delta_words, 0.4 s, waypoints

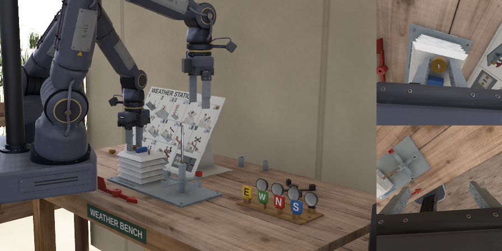R 30 218 1479, 0 100 0, 27 0 -96, 110. L -178 422 1813, 0 100 0, 60 0 80, 34. Base. Camera 533, 0 19 98, 100 0 0

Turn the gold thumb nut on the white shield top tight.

R right 0 L left 1 down 1 ccw 55 B500500500
